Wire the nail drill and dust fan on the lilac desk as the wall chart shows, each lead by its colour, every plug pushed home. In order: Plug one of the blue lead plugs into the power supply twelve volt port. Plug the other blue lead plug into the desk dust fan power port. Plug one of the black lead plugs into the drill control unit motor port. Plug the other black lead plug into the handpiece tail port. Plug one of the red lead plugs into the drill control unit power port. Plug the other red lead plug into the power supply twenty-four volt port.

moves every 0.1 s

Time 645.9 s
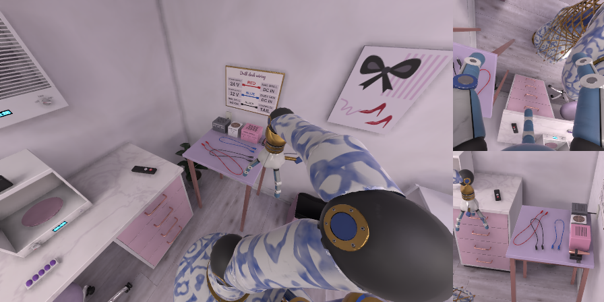C542 R537618346499600500432500426142t500418647i571541647m429541647e537542265 E452542

hold
B501500498
B503501492
B507502484
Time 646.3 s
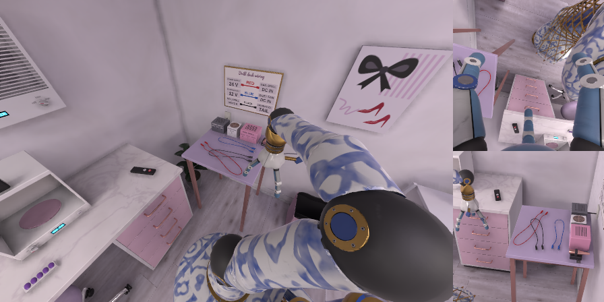C542 R537618346499600501432500426142t500418647i571541647m429541647e537542265 E452542

B511504476
B514505468
B517505460
B520506452
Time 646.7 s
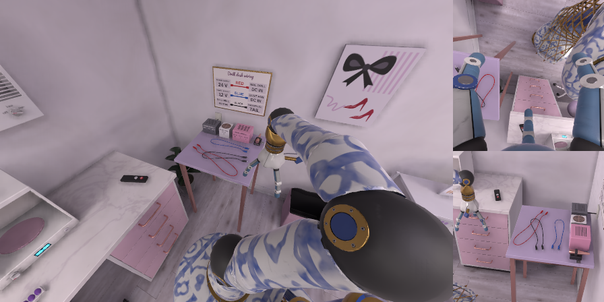C542 R537618346499600501432500426142t500418647i571541647m429541647e538542265 E452542

B523507446
B526507440
B528508434
B530509429
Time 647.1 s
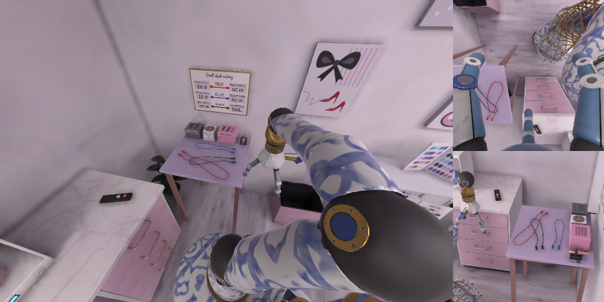C542 R537618346499600500432500426142t500418647i571541647m429541647e538542265 E452542

B533509425
B534509421
B535509419
B536509417
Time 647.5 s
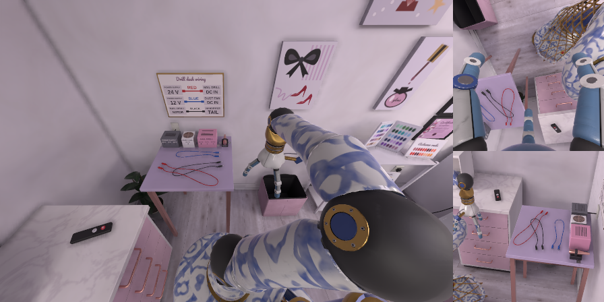C542 R537618346499600501432500426142t500418647i571541647m429541647e539542265 E452542

B537510416
B536510416
B536510416
B536509417
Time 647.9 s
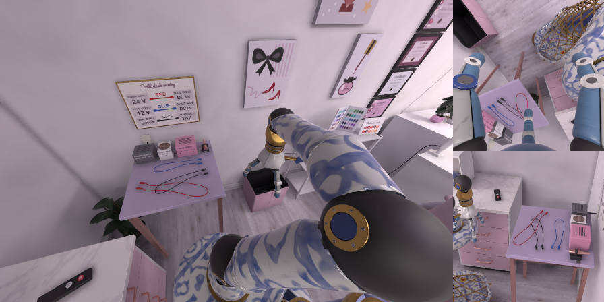C542 R537618346499600501432500426142t500418647i571541647m429541647e539542265 E452542

B535509419
B533509423
B531509427
B530508431
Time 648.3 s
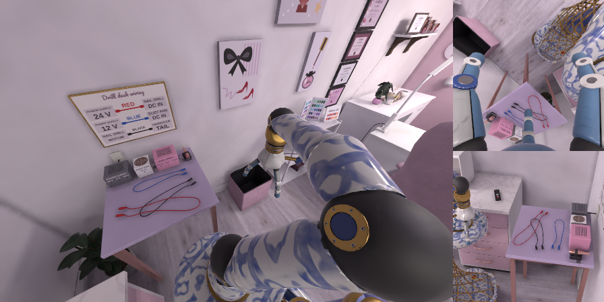C542 R537618346499600501432500426142t500418647i571541647m429541647e539542265 E452542

B528508436
B525507442
B522507449
B519506456
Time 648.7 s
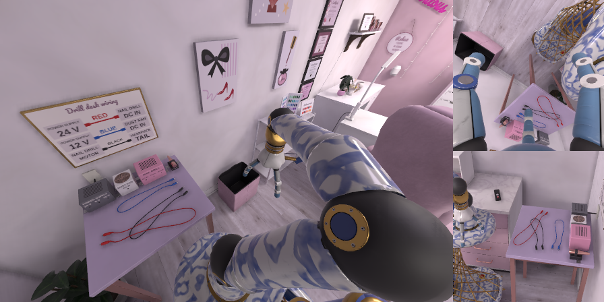C542 R537618346499600500432500426142t500418647i571541647m429541647e538542265 E452542

B516505463
B512504471
B509503479
B506502487
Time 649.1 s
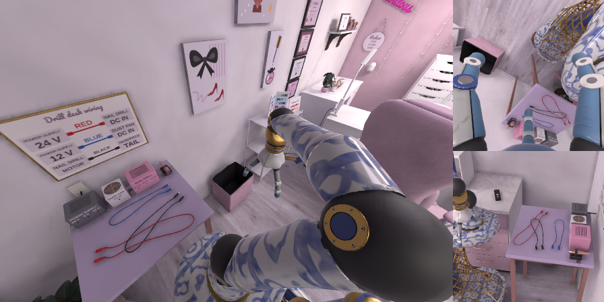C542 R537618346500600501432500426142t500418647i571541647m429541647e537542265 E452542

hold
hold
hold
hold
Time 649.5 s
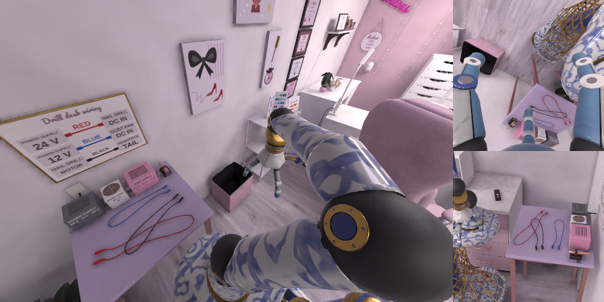C542 R537618346500600501432500426142t500418647i571541647m429541647e537542265 E452542

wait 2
E503500
E520502
E549504
E584507
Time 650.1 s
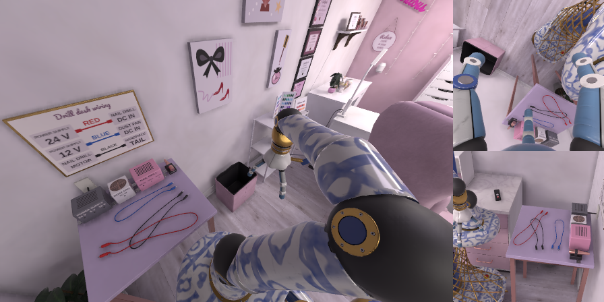C542 R545618343500600501427500431142t500418647i571541647m429541647e539542262 E457542

E614509
E631511
E632511
E617509
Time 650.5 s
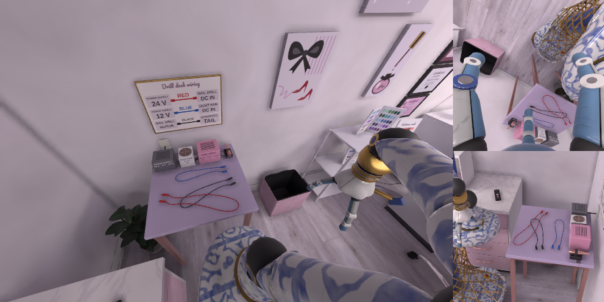C544 R595617306500600501403500476142t500418647i571541647m429541647e550541239 E486544

E588507
E552504
hold
hold
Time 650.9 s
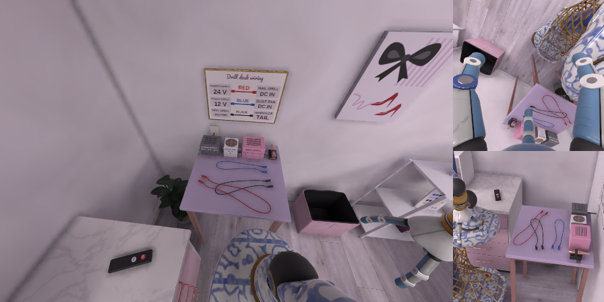C546 R613616275500600501400500506142t500418647i571541647m429541647e550540224 E503546

hold
hold
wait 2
R500499501
R499497506500501499500
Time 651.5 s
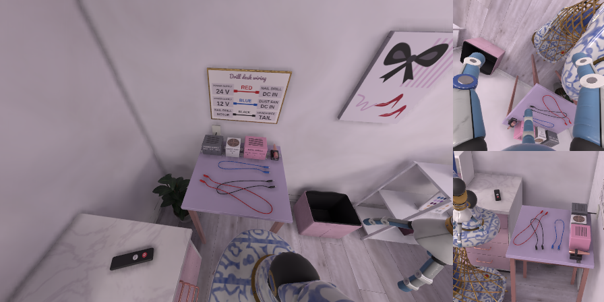C546 R613616274500600501400500507142t500418647i571541647m429541647e550540224 E504546

R496491519500502498500
R491485535501503496500
R484480551501505494500
R473478565502506494500
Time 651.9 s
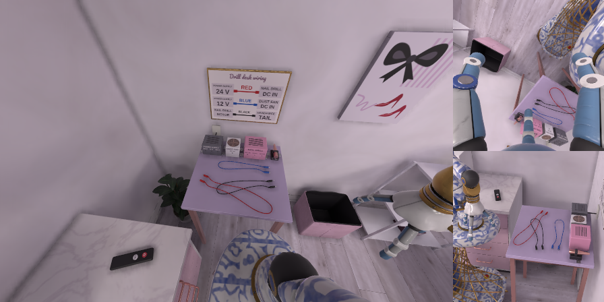C546 R608609291507600501401507513142t500418647i571541647m429541647e549538230 E504546

R460479576503506495500
R445484581503506497500e490489538
R430491581503506499500e487490541
R418500575503506501500e488493540
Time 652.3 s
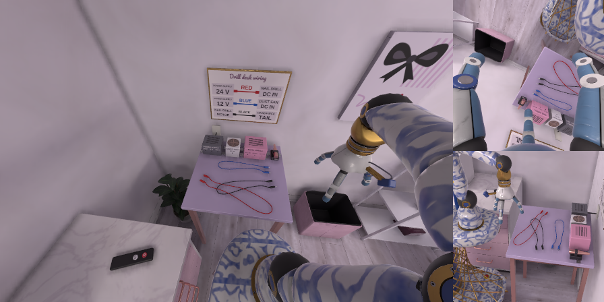C546 R583604325512599503403511522142t500418647i571541647m429541647e545533246 E504546

R410507564503505504500e488496537
R408513550502505506500e489498534
R412515536500504507500e490500530
R422515522499503508500
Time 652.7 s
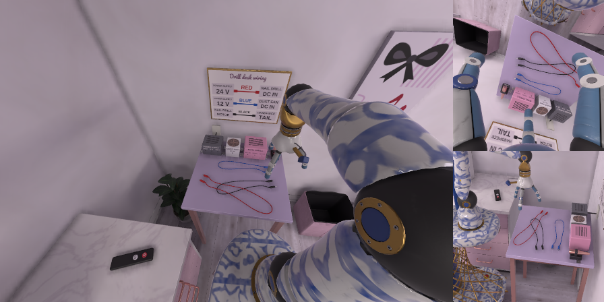C546 R545609344506600502404505529142t500418647i571541647m429541647e540532261 E504546

R437513512498503507500
R456509505499502505500
R477504502499501503500
R492501500
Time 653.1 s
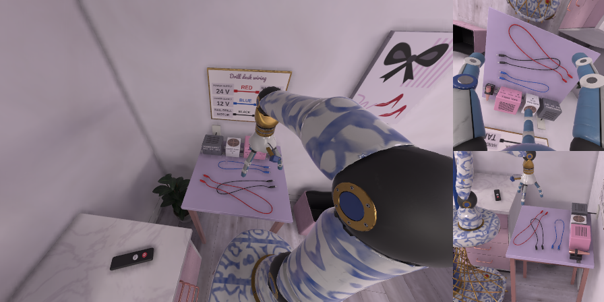C546 R529612346501600499405501531142t500418647i571541647m429541647e538532267 E504546

hold
R501500500501500501500
hold
hold
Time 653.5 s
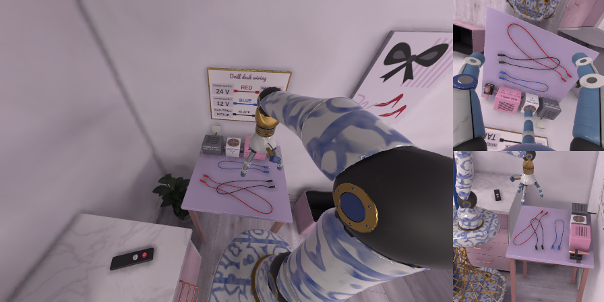C546 R529612346500600500405500531142t500418647i571541647m429541647e538532267 E504546

hold
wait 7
R503501505499503500500t500504500i496498500m504498500
R506503509499507501500t500510500i492495500m509495500
R506505511499512502500t500512500i490494500m510494500
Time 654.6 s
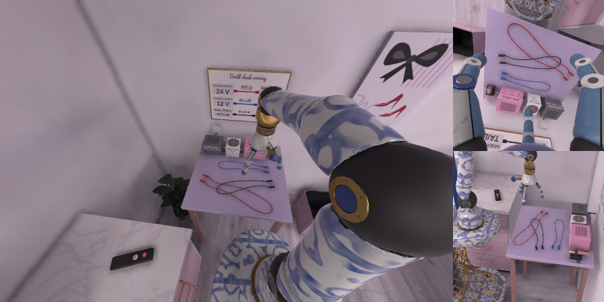C546 R530613348500600499407500536137t500423647i566538647m434538647e538533269 E504546

R506505509499516502500t500510500i491495500m509495500
R505504508499518501500t500507500i491495500m509495500
R505504507499519502500t500505500i491495500m509495500
R505505507500519502500t500505500i491495500m509495500
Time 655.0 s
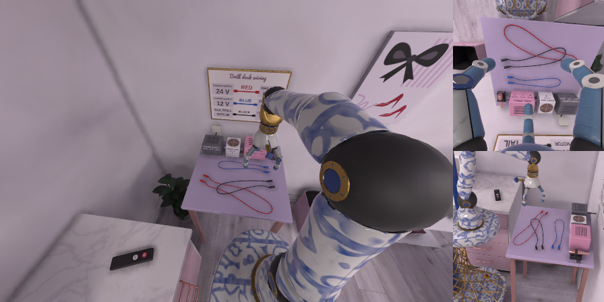C546 R532615351496600498419498558111t500435647i554531647m446531647e538533273 E504546

R505505507500519502500t500506500i491495500m509495500
R505505507500519502500t500507500i491495500m509494500
R504506507500519503500t500508500i490494500m510494500
R504506507500519503500t500508500i490494498m510494497
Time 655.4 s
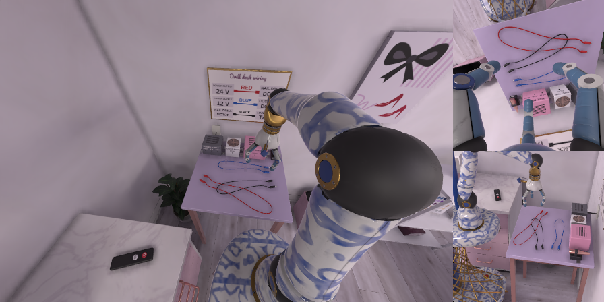C546 R534617354492600499439496579088t500443647i543525647m457525647e538534276 E504546

R505506507500519502500t500508499i490494493m510494492
R505507507500519502500t500508500i490494489m510494489
R505507507500519502500t500509498i490494488m510494489
R505507507501519503500t500511493i496498494m504498494
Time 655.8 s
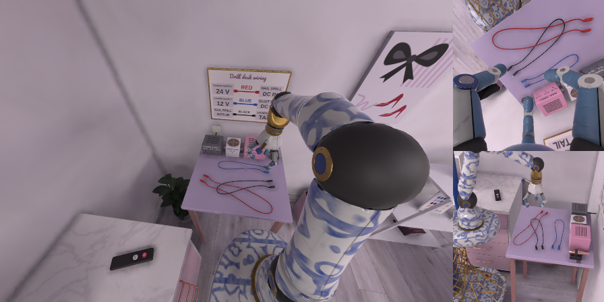C546 R536620358489599501464495593060t500454646i529517636m471517636e538534279 E504546

R505508507501519502500t500512489i497498496m503498496
R505508506501519502500t500512489i497499499m502499499
R504508507501519502500t500509496i498499499m502499499
R505508507502519502500t500506500i490494495m510494495
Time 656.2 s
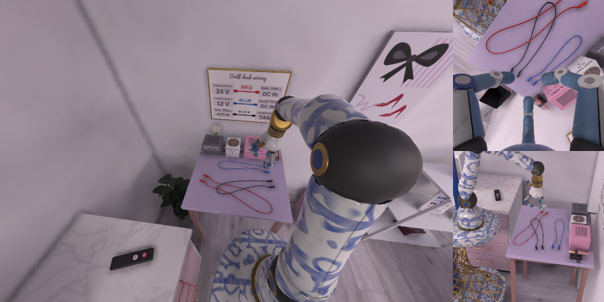C546 R538624361487599506492493599044t500469635i526515633m474515633e538535281 E504546

R505509507502519502500t500497501i499499500m501500500
R505509507502519502500t500499497
R505509507502519502500t500501497
R504509506502519502500t500504498i495497498m505497498
